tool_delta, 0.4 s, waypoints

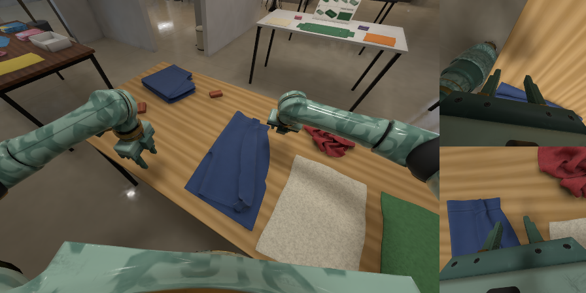R 246 468 449, 20 86 46, 92 0 -40, 45. L -236 441 287, 1 100 0, 24 0 97, 50. Base. Camera 1421, 0 80 60, 100 0 0

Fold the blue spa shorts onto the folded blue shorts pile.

R514470510500507501507 L419487504501500489497
